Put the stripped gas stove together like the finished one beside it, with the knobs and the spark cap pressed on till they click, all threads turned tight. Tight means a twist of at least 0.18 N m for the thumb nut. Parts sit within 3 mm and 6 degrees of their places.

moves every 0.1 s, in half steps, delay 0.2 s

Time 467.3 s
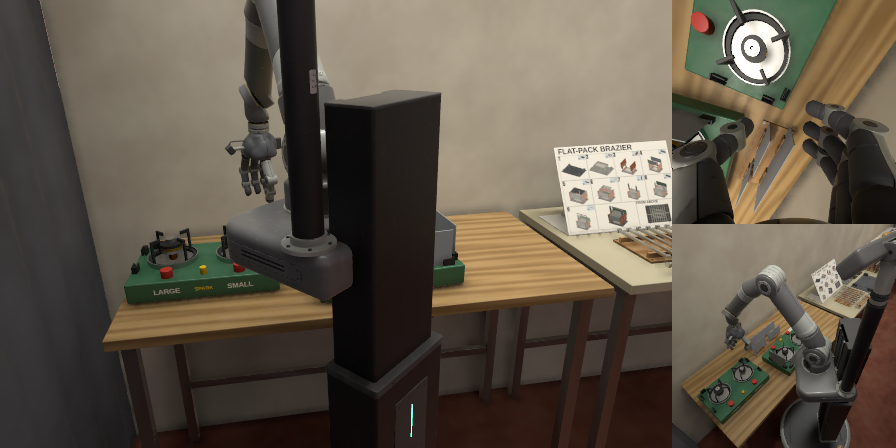C521 R445608605496600505451494587064t500448676i530535678m500535678r470538678e470473532

R589510544503514501500t500512500i500495500m500495500r500494500
R589512544503514501500t500512500i500496500m500497500r500494500
R590512545503514501500t500512500
R587516544502514499500t500512500
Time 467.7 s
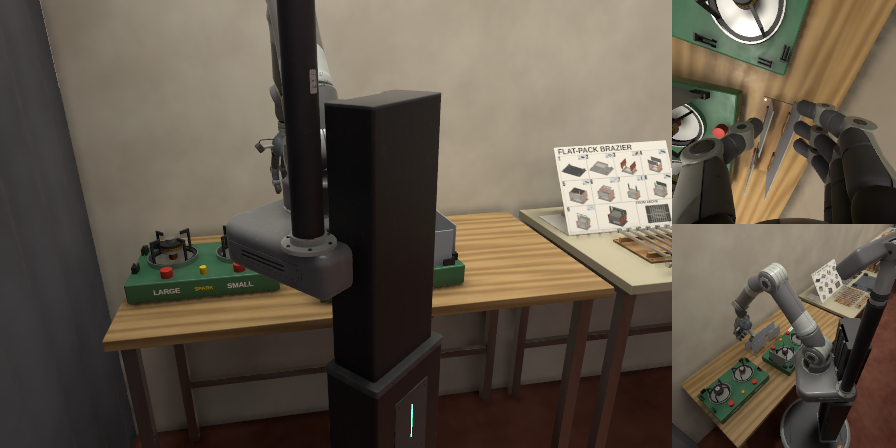C521 R465610615496600507461492592039t500461676i530525678m500523678r470525678e477475537

R587518544504514499500t500508498i500495499m500495499r500494499
R586526542504514501500t500502500i500499500m500499500r500499500
R584530541503516501500t500505498i500498499m500497499r500498499
R574536536502514499500t500514496i500494498m500494498r500494498
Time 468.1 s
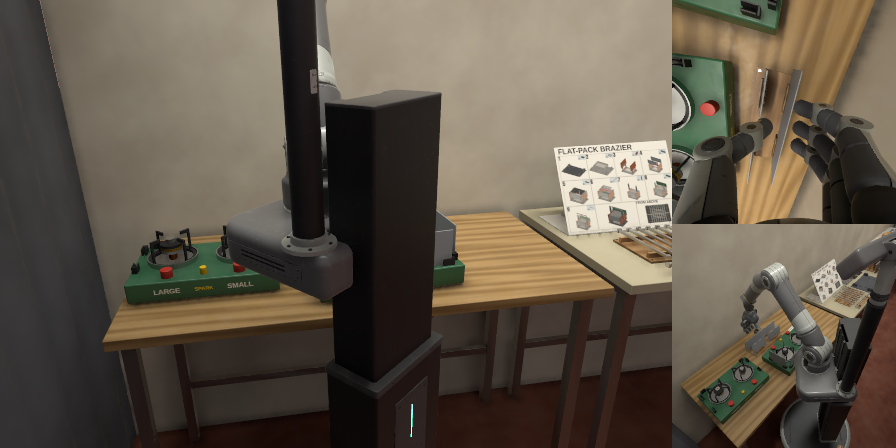C521 R485614625497600509470491595025t500473676i530521678m500521678r470521678e484480544

R556540527504514499500t500501500i500501500m500501500r500501500
R533538516504512501500t500505498i500498499m500498499r500498499
R515528507504508499500t500495502i500505501m500505501r500505501
R504516501502504499500t500496502
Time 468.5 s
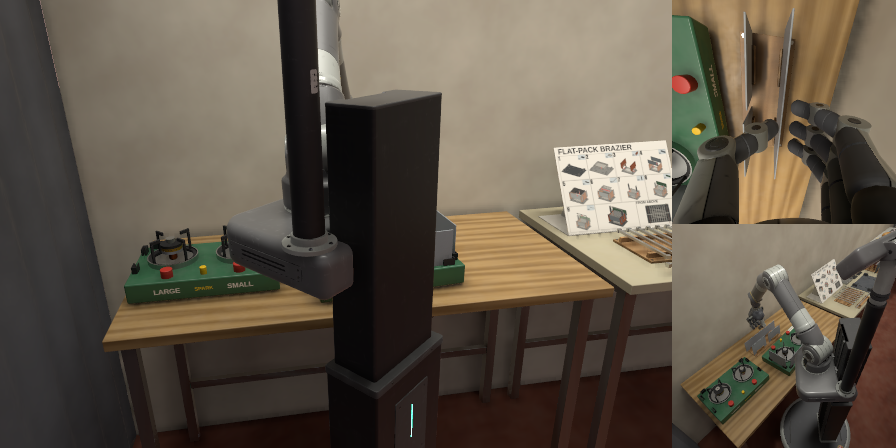C521 R501622632498599510482490598012t500482673i530517677m500517677r470517677e490487552

hold
hold
R500498500
R498502501
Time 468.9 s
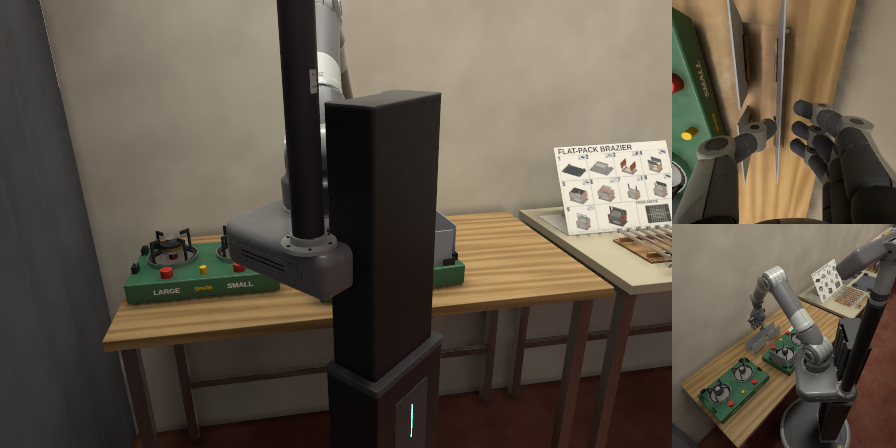C521 R503626633498599512485488598021t500477675i530521678m500521677r470521678e491489554

R498514501
R498530501
R500540500500502500500
R499544498
